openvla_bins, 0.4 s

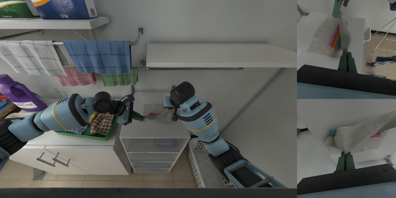R 129 52 582, -2 36 93, -100 2 -2, 3. L -40 101 523, 69 42 58, 2 79 -61, 2. Base. Head 0 43. Camera 1397, 0 -73 -68

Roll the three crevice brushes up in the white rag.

138 129 112 128 126 125 11 132 130 126 131 131 130 7 128 128 128 128 128
